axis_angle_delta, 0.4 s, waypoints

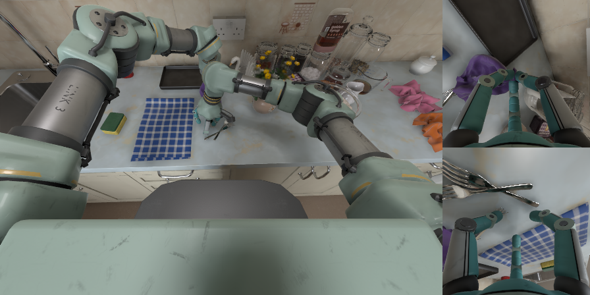R 509 62 943, 1 21 -98, -47 87 18, 53, tips 0 -35 147, 30 17 147, -30 18 147. L 753 42 1025, 60 0 -80, 80 3 60, 1, tips 0 4 146, 9 -6 147, -6 -9 144. Base. Head 0 60. Camera 95 0 1484, 50 0 -87, 0 -100 0

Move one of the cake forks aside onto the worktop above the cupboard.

right position: 0.0 0.0 0.0; thumb: 0.0 0.0 0.0; index: 0.0 -0.1 0.0; middle: 0.0 0.0 0.0
left position: -0.4 3.6 -0.8; rotation: -0.53 -0.56 0.63 6.0; gripper: 4.5; thumb: 0.0 -3.3 -2.6; index: -4.0 2.4 -4.2; middle: 3.0 2.3 -3.1
base: 0.0 0.0 0.0
